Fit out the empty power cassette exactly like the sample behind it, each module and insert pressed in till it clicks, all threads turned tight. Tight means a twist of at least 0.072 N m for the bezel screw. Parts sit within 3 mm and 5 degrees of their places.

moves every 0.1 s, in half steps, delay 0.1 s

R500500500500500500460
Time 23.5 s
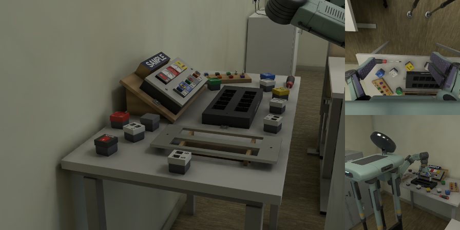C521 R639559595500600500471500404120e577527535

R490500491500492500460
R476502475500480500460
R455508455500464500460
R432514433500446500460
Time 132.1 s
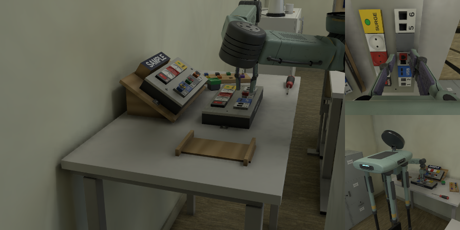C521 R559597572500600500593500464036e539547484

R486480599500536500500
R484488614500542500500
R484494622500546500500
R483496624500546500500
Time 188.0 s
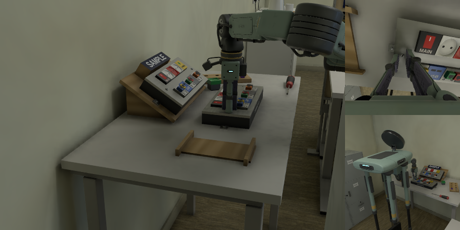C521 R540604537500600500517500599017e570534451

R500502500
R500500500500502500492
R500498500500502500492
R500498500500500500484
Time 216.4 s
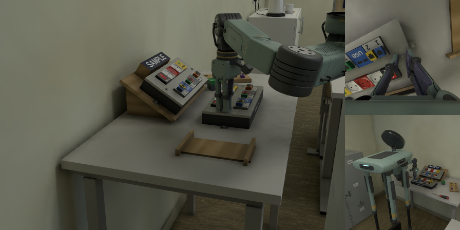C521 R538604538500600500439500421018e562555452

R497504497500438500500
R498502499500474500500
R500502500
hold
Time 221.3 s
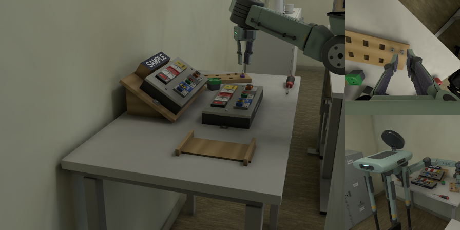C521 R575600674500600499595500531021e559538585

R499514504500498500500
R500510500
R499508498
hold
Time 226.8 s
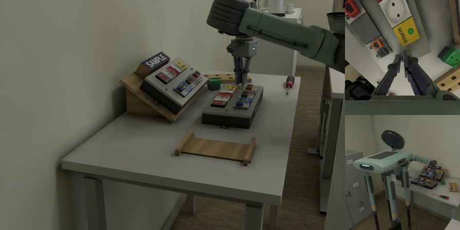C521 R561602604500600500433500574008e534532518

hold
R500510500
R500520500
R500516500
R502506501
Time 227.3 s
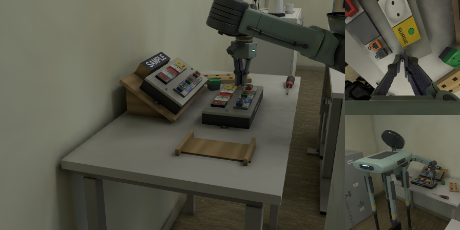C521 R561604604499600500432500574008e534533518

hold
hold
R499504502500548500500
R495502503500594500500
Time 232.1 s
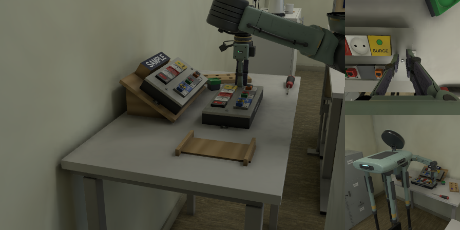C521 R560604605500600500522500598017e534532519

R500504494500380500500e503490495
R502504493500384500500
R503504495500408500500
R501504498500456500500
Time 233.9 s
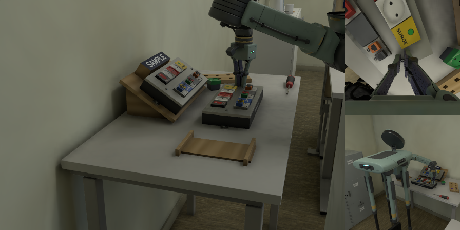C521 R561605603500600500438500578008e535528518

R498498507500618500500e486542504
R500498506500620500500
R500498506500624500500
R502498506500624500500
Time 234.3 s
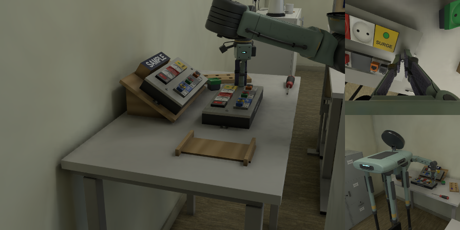C521 R561605605500600500513500599008e533536519

R503498505500620500500
R503498503500622500500
R505498503500622500500
R504498501500622500500
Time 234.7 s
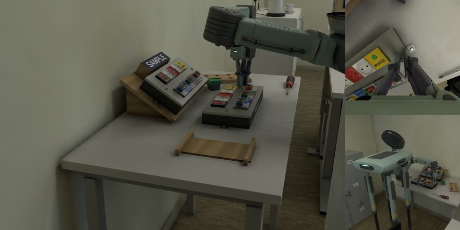C521 R562605606500600500586500552008e531542521

R504498499500622500500e495530503
R504498499500622500500
R503498497500622500500
R503498495500620500500
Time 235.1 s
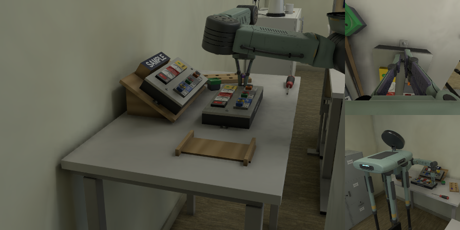C521 R563605606500600500594500465008e530548522

R501498496500624500500
R500498494501622502500
R498498494501620502500e498524499
R497498495501620502500
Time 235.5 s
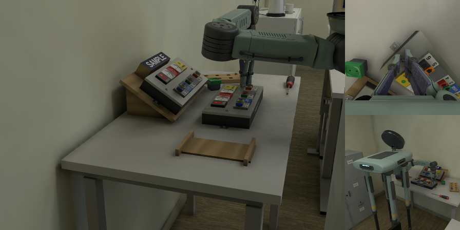C521 R564605605501600500532500405008e530552522

R497498495501616502500
R495498495501590502500
R496498499500544500500
hold
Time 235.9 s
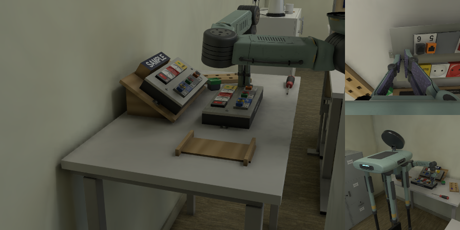C521 R564605604500600500455500411008e529556521

hold
R498498501501500502510
R498498501501500502509
hold
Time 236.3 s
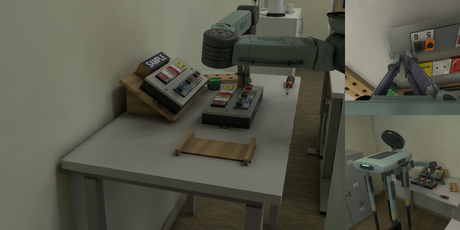C521 R564605604500600500450500413008e529556521

hold
R501502502500490500500
R501500504500452500500
R502498506500410500500
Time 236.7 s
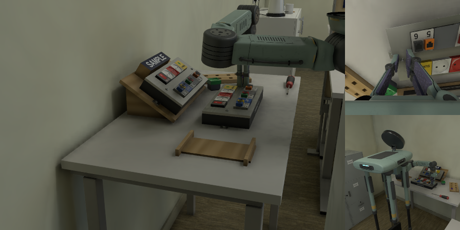C521 R564604604500600500452500412017e529556521

R502498506500386500500
R502498506500378500500e501486502
R500498506502376499500
R495498505500378500500
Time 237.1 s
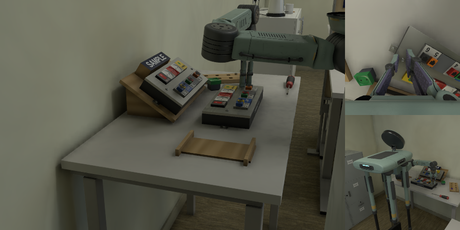C521 R564604605500600500525500403017e530552522

R493500504500380500500
R495500503500378500500
R494500502500378500500
R494498500500378500500
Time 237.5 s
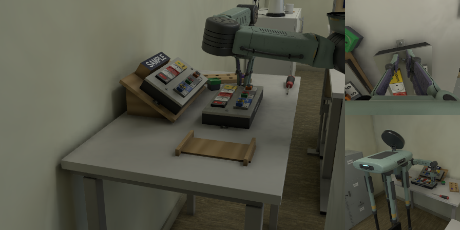C521 R563604606500600500591500458017e530547522

R493500498500380500500e504478493
R493500498500378500500
R495500497501378502500
R495500495501376502500
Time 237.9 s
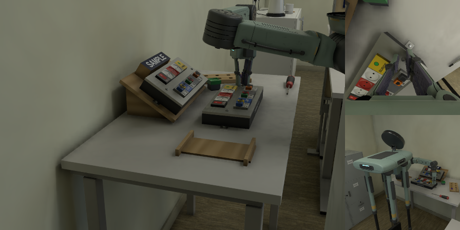C521 R562604606500600500590500544017e531542521

R497500495500380500500e506476490
R498500494502380499500
R498500494500376500500
R500500492500380500500
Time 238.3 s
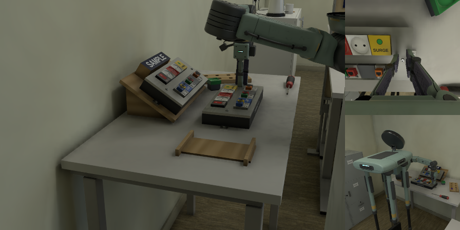C521 R561604605500600500521500598017e533536519

R500502494500382500500
R503502495500394500483e505484497
R503502497500432500500
R502500499500474500500
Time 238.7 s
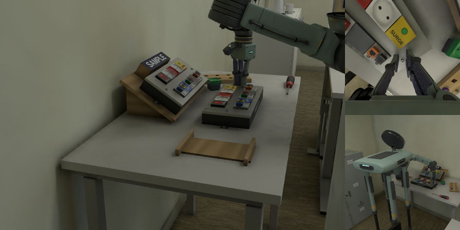C521 R561604603500600500441500581016e535529518

R500500500
hold
hold
R500500500500508500500
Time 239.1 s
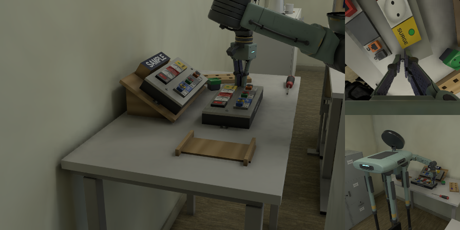C521 R561604603500600500432500574008e535529518

R499500502500548500500e491524498
R497500505500590500500
R498500507500616500500
R500500506500620500500
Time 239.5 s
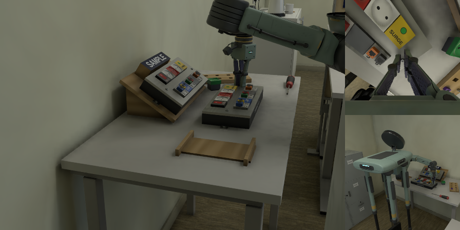C521 R561604604500600500460500592008e534533518

R500500506499620498500
R502500506499622498500
R503500505500622500500
R503500505502620499500e493532506
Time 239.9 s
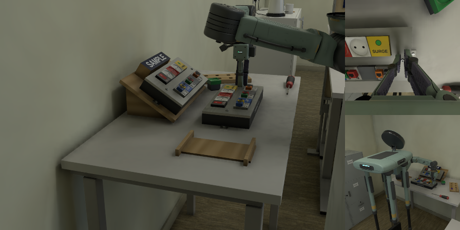C521 R561605605500600499546500589008e532540520

R505500503500620500500
R504500501500620500500
R506500500500624500500
R506500498500622500500e495532505
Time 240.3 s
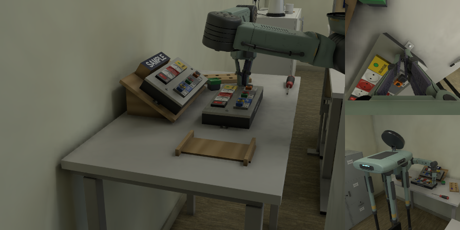C521 R562605606500600500598500521008e531545521

R506500498500620500500
R503500497498622499500
R503500495498622501500
R502500493500622500500
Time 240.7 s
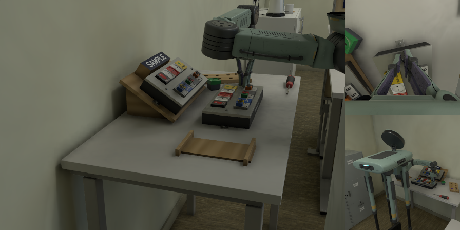C521 R564605606500600500578500437008e530551522

R500500494500622500500
R500500494500622500500
R498500494500618500500e498522499
R497500495500608500500
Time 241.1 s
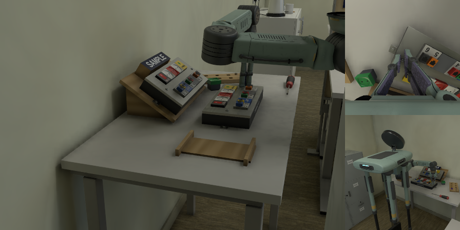C521 R564605604500600500500500400008e529555521

R497500497500570500500
hold
hold
hold
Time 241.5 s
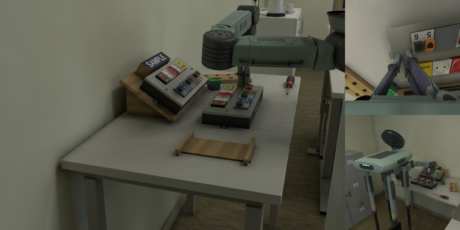C521 R564605604500600500450500413007e529558521

R498500501500500500510
hold
hold
hold
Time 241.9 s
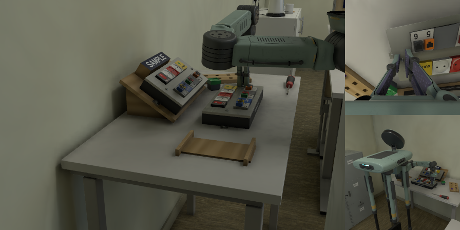C521 R564604604500600500450501413015e529558521

hold
hold
R501500502498474501500
R503500503500428500500
R502498506500394500500
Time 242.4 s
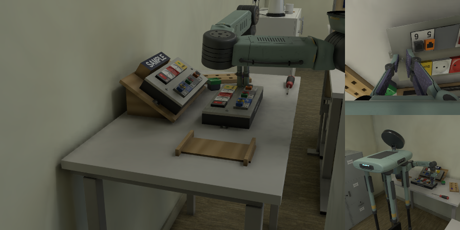C521 R564604604500600500456500410018e529557521

R500498506500382500500
R498498507500378500500e501486504
R498498507500378500500
R497498505500378500500
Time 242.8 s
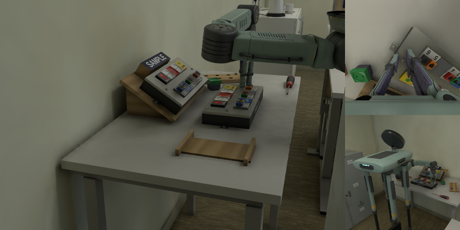C521 R564604605500600500536500407018e530553522

R495500503500380500500
R494500502500380500500
R494500502500376500500
R494500500501378502500
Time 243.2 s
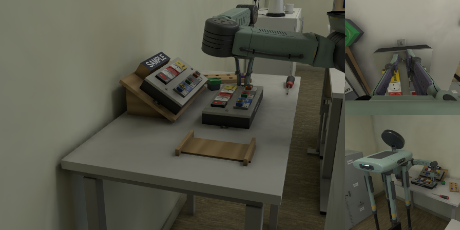C521 R563604606500600500595500469018e530548522

R493500498501380502500
R493500498500380500500e504482491
R495498497502378499500
R497500495500378500500
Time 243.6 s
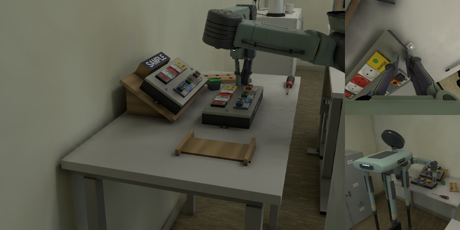C521 R561604606500600500584500554018e531543521

R496498493500378500500
R498500494500378500500
R500502494500382500500
R502502493500380500500e509472494
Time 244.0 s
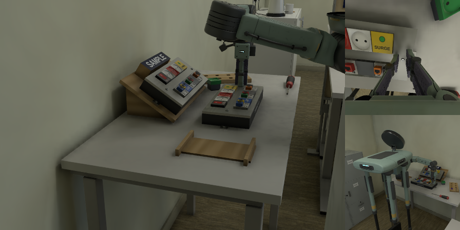C521 R561604605500600500511500599018e533536519

R502502493500382500500
R501502496500410500482
R501502498500454500500
hold
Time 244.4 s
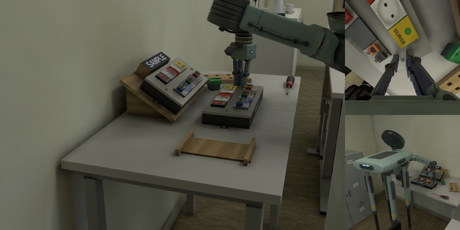C521 R561604603500600500436500577017e535530518

R500500500
hold
hold
hold
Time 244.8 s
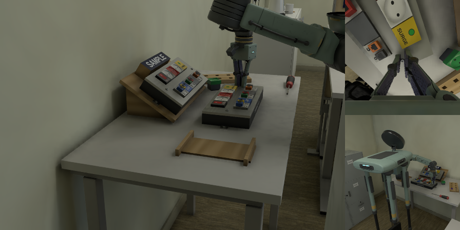C521 R561605603500600500432500574008e535530518

hold
R500500500500526500500
R499500502500570500500
R497500505500604500500
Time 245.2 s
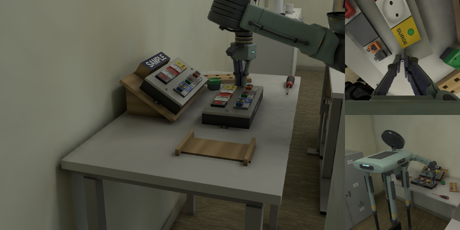C521 R561605603500600500438500578008e535530518

R500500506500620500500e487540505
R500500506500624500500
R502500506500622500500
R503500505500620500500
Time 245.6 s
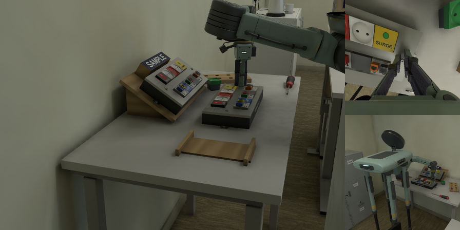C521 R561605605500600500514500599008e532537519

R503500505500622500500
R505500503500624500500e494534508
R505500503498624501500
R506500500498622501500
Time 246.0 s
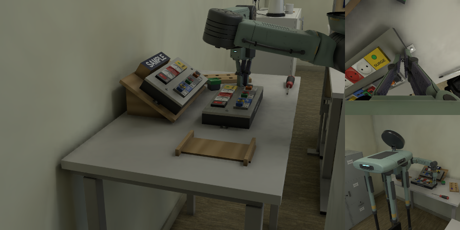C521 R562605606500600500586500552008e531543521

R506500498500622500500
R505500497500620500500
R505500497500620500500
R503500495498620501500e497526503
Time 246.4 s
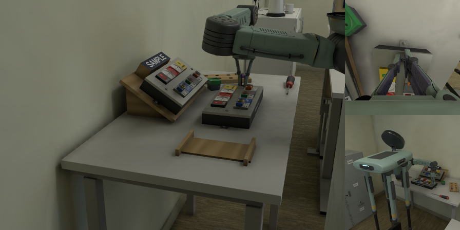C521 R563605606500600501594500465008e530549522

R503500495498620501500
R500500494498620501500
R500500494500622500500
R498500492500620500500
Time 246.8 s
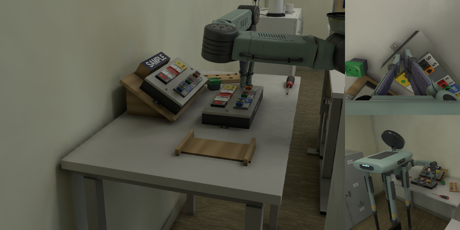C521 R564605605500600500532500405008e530553522

R497500495500618500500
R497500495500590500500
R498500499500544500500
hold
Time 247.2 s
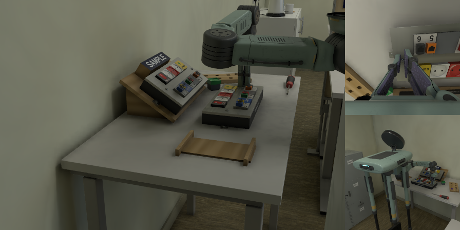C521 R564605604500600500456500410008e529557521

hold
R498500501501500502510
R498500501501500502509
hold
